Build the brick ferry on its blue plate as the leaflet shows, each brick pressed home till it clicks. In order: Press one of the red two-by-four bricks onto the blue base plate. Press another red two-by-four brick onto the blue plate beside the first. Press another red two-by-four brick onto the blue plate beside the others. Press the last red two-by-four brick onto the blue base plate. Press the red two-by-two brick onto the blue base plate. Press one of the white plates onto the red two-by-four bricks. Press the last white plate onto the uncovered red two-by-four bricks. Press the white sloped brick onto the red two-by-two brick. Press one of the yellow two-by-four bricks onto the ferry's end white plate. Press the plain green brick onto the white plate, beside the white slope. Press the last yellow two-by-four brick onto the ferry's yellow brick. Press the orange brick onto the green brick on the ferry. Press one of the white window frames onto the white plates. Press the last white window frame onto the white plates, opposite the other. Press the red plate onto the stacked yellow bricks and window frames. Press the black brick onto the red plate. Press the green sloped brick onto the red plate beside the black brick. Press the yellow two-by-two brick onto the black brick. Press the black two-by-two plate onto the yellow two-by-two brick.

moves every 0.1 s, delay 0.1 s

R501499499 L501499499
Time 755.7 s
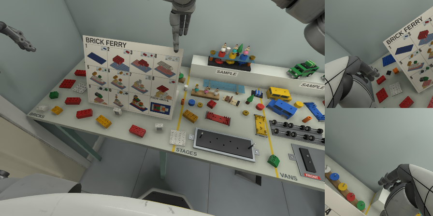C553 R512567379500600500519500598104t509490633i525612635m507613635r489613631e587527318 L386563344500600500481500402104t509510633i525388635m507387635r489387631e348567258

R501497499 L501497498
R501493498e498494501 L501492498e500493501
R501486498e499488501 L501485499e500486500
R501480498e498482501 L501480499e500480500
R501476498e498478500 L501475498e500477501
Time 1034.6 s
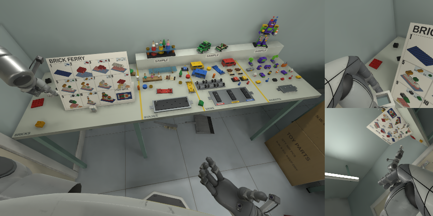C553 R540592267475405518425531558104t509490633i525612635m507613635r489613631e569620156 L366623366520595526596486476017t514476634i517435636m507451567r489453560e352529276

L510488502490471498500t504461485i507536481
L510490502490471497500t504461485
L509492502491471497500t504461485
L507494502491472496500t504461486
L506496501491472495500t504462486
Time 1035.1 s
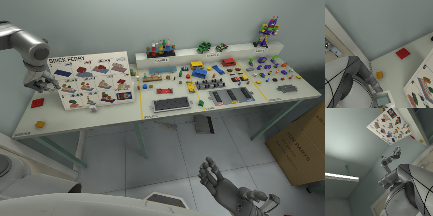C553 R540592267475405518425531558104t509490633i525612635m507613635r489613631e569620156 L371617367513598517591482537016t514475634i517435636m507451568r489453560e357541291

L505498501492471495500t504462486
L503500500493471495500t504461486
L502501500493472494500t504461486
L502503499494472493500t504461486
L501504499495472493500t504461486
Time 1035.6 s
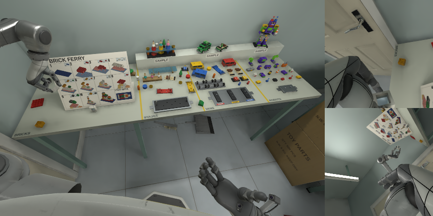C553 R540592267474405518425531558104t509490633i525612635m507613635r489613631e569620155 L372618367516598511560481578017t514475634i517435636m507451568r489453560e361548300

L499505499496472492500t504461486
L499506498496471492500t504461486
L498507497497471492500t504461486
L498508497498472491500t504461486
L497509496499472491500t504461486
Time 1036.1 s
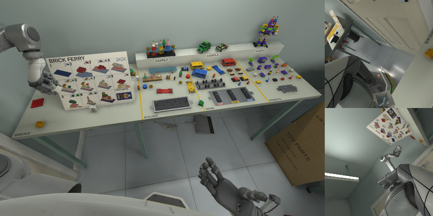C553 R540592267474405518425531558104t509490633i525612635m507613635r489613631e569620155 L372622367525596516502483599017t514475634i517435636m507451568r489453560e363557302

L497510496500472491500t504461486
L496511496501472491500t504461486
L496512496502472491500t504461486
L495513495503472491500t504461486
L495514495503472491500t504461486e487506473
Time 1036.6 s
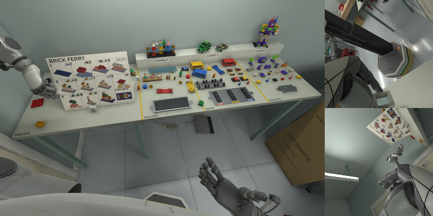C553 R540592267474405518425531558104t509490633i525612635m507613635r489613631e570620155 L370628366528591530453486587017t514475634i517435636m507451568r489453560e360562296

L495515495504472491500t504461486e487505468
L495515494505471492500t504461486e485506465
L495516494507471493500t504461486e485508461
L495518494508472493500t504461486e487507459
L495518494508472493500t504461486e489506460
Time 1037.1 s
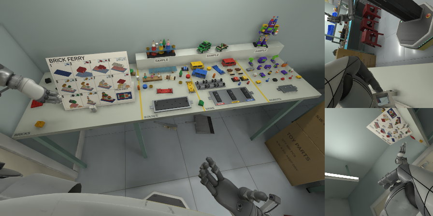C553 R540592267474405517425531558104t509490633i525612635m507613635r489613631e570620156 L366637365519584550413491548017t514475634i517435636m507451568r489453560e352566279

L496519495508472494500t504461486e492510458
L496520495509472496500t504461486
L495521495510472497500t504461486
L495522495511472497500t503461486
L496522495511472498500t503461486
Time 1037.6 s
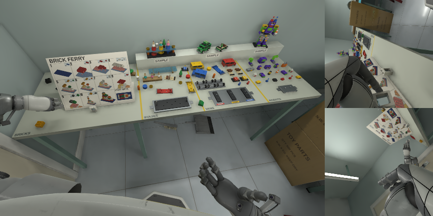C553 R540592267474405517425531558104t509490633i525612635m507613635r489613631e570620156 L361648364495575566400497496017t514475634i517435636m507451568r489453560e349572257

L497523495511471500500t503461486
L497523496510471502500t503461486
L498521498510473503500t503461486
L500520499509476503500t503461486
L502519500507482503500t503461486
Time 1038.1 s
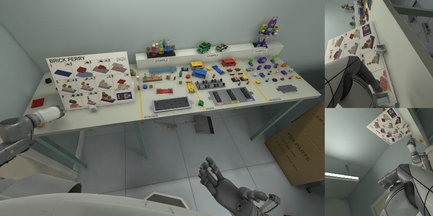C553 R540592267474405517425531558104t509490633i525612635m507613635r489613631e570620156 L356662362456562565419503442017t514475634i517435636m507451568r489453560e359599236

L503516500504488503500t503461486
L503512501t503461486
L502509500t503464487i507534483
L502506500501500501500t502472492i505527489m500500499
L502504500t500481495i503519493r499500499
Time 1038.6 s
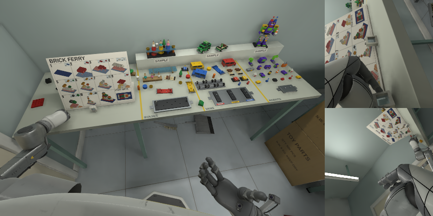C553 R540592267474405517425531558104t509490633i525612635m507613635r489613631e570620156 L356669362448558562425504434017t514475634i517434636m507451568r489453560e366610234

Lt500481496i503518494
L501499500t500481495i503519493
Lt500481495r500500501
Lt500480495m500500501
Lt500481496
Lt500481496
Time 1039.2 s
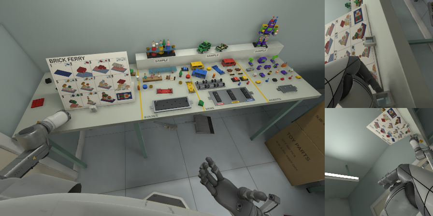C553 R540592267474405517425531558104t509490633i525612635m507613635r489613631e569620156 L357669362448558562425504434018t514476634i517434636m507451567r489453560e367611234

L501499500t500481496
L501499501t500480496i503518494
Lt500480496
Lt500480496
Lt500480495
